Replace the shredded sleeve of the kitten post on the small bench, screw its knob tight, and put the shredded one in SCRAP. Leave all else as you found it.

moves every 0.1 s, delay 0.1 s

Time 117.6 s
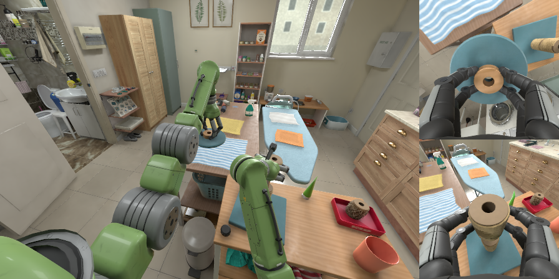C534 R563608364559552562573500431055t519465647i518535646m482536646r482464646e541618263 L502592403501600500574499433033t519524646i518474646m482475646r482524646e480556333

R501536498 Li502545475m502544476r502458477
R501528498 Li502545475m502544476r502458478
R500519498 Li502545475m502544476r502458478
R500512498 Li502545475m502544476r502458478
R500508499 Li502545475m502544476r502458477
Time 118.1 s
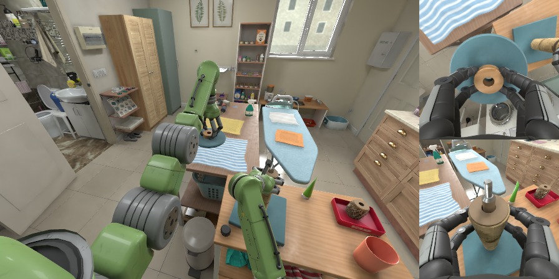C534 R563624364559552562572500431055t519465647i518535646m482536646r482465646e542626258 L502592403501600500574499433033t519524646i518474646m482475646r482524646e480556333

R500504499 Li502545475m502544476r502458477
Li502545475m502544476r502458478
R500500498 Li502545475m502544476r502458478
Li502545475m502544476r502458478
Rt500512498i500483497m500483497r500517497 Li502545475m502544476r502458477
R501500499500501500500t500505499i500493499m500493499r500507499 Li502545475m502544476r502458477
R500500499500503500500t500499500i500501500m500501500r500499500 Li502545475m502544476r502458478
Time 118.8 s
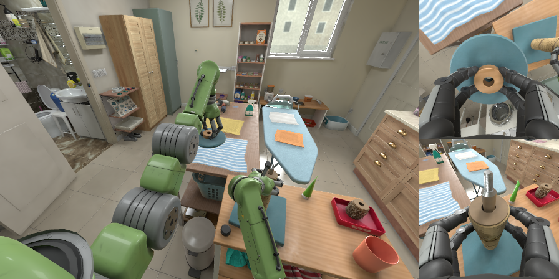C534 R563626364559552562572500431055t519465647i518536646m482536646r482464646e542627257 L502592403501600500574499433033t519524646i518474646m482475646r482524646e480556333

R500500498500503500500t500499500r500499500 Li502545475m502544476r502458478
R500500498500503500500t500498500i500501500m500502500r500499500 Li502545475m502544476r502458478
R500500499500504500500t500498500i500502500m500502500r500498500 Li502545475m502544476r502458477
R500499499500504500500t500496500i500504500m500504500r500496500 Li502545475m502544476r502458477
R496497494t500491500i500510500m500509500r500489500 Li502545475m502544476r502458478
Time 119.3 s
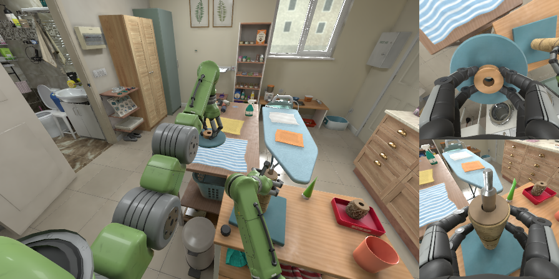C534 R563626364563552558568500426061t519461647i518538646m482539646r482462646e541626259 L502592403501600500574499433033t519524646i518474646m482475646r482524646e480556333

R491494487t500491500m500509500r500491500 Li502545475m502544476r502458478
R483491478 L506498494i502545475m502544476r502458478
R476489470r500498500 L513498491i502545475m502544476r503458477
R481489466501499500500 L525498486i502545475m502544476r503458477
R492491464501498500500 L536499482i502545475m502544476r503458478
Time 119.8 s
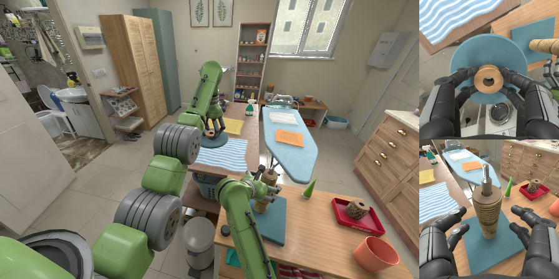C534 R555622354563552558568500426079t519452647i518547646m482548646r482452646e539626255 L505592401501600500574499433033t519523646i518474646m482475646r482524646e482556332

R507494460500496499500 L543499479i502545475m502544476r503458478
R520495456500493499500 L547499477i502545475m502544476r503458478
R527496453500492500500 L547498475i502545475m502544476r503458477
R528496451500492500500 L546498473i502545475m502544476r503458477
R524495455500493499500 L544499472i502545474m502544475r503458477
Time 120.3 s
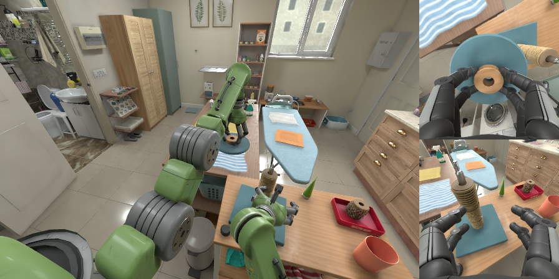C534 R561620332556551566576501435080t519452647i518548646m482548646r482452646e546630234 L529592390500600500574500433033t519524646i518474646m482475646r482524646e492554326

R520496463500495499500 L543499471i502545475m502544476r503458478
R513497475500496499500 L541500470i502545475m502544476r503458478
R507499486500498499500 L540500470500500500500i502545475m502544476r503458477e524506488
R503499493 L538501470i502545475m502544476r503458477e523507489
L535501471i502545474m503544475r503458477e520502487
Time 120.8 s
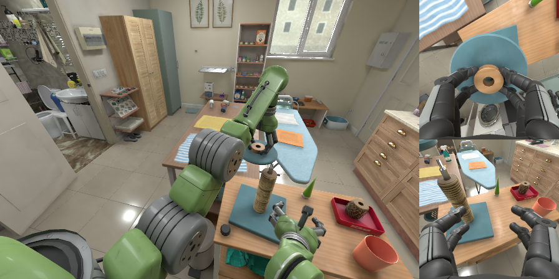C533 R568618319551550570581500441080t519452647i518548646m482548646r482452646e553631215 L552592375500600500574500433033t519524646i518474646m482475646r482524646e505553319

L527500476i502545474m503544475r503458477e515499489
L519501482i502545475m503544476r503458478e511501493
L510503489i502545475m503544476r503458478
L502505495i502545475m503544476r503458477
L498504498i502545474m503544475r503458477
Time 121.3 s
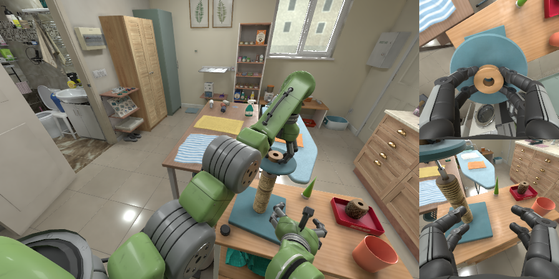C533 R568618318551550570581500441080t519452647i518548646m482548646r482452646e552632214 L564594365500600500574500433033t519524646i518474646m482475646r482524646e512555313

Li502545474m503544475r503458477
Li502545475m503544476r503458478
Li503545475m503544476r503458478
Li503545475m503544476r503458477
Li503545474m503544475r503458477
R498500499 L497499499i503545474m503544475r503458477
R497500500 L496499500i503545475m503544476r503458478
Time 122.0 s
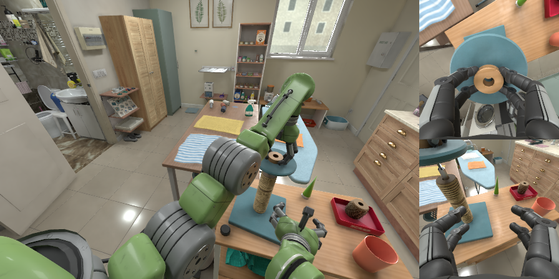C534 R568618318551550570581500441080t519452647i518548646m482548646r482452646e552632214 L564595365500600500574500433033t519524646i518474646m482475646r482524646e512556313

Li503545475m503544476r503458478
Li503545474m503544475r503458477
Li503545474m503544475r503458477
Li503545475m503544476r503458478
L498500498i503545475m503544476r503458477
L498504498i503545474m503544475r503458477
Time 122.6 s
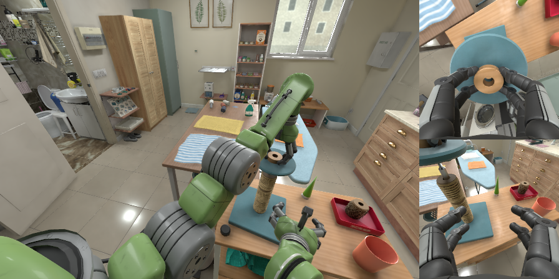C534 R568618318551550570581500441080t519452647i518548646m482548646r482452646e553632214 L564595366500600500574500433033t519524646i518474646m482475646r482524646e512556313

L498508498i503545474m503544475r503458477
L498510499i503545475m503544476r503458478
L498512499i503545475m503544476r503458478
L498512499i503545474m503544475r503458477
L498512498i503545474m503544475r503458477
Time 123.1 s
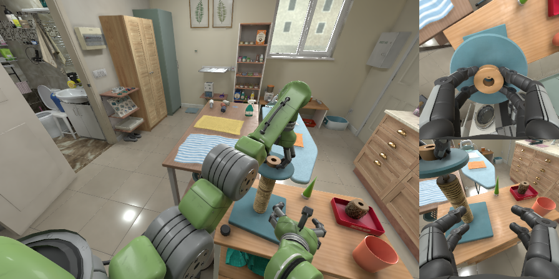C534 R568618318551550570581500441080t519452647i518548646m482548646r482452646e553632214 L564602366500600500574500433033t519524646i518474646m482475646r482524646e511562313

L498513498i503545475m503544476r503458478
L498512498i503545475m503544476r503458478
L498511499i503545474m503544475r503458477
L498510499i503545474m503544475r503458477e501513501
L498508499i503545475m503544476r503458478
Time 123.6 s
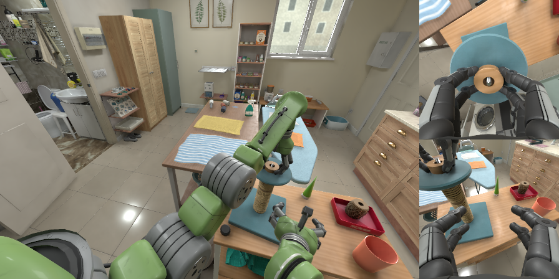C533 R568618318551550570581500441080t519452647i518548646m482548646r482452646e552631214 L564608365500600500574500433033t519524646i518475646m482475646r482524646e511568313

L499505499i503545475m503544476r503458478
Li503545474m503544475r503458477
L498500498i503545474m503544475r503458477
Li503545475m503544476r503458478
Li503545475m503544476r503458478
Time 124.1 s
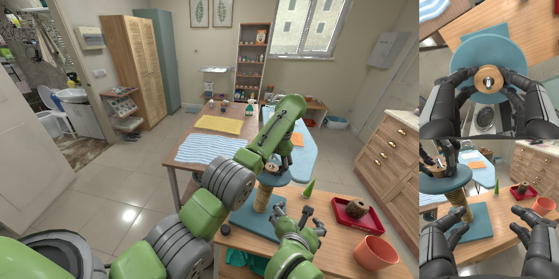C534 R568618318551550570581500441080t519452647i518548646m482548646r482452646e552631214 L564609365500600500574500433033t519524646i518474646m482475646r482524646e511569313

L498500499500501500500t499477491i502534485m502533486r502468487
L499500499500502500500t500493498i501511497m501511497r501490497
L499500499500503500500t500501500i500499500m500499500r500501500
L499501499500503500500t500501500i500499500m500499500r500501500
L498501499501503500500t500501500i500499500m500499500r500501500
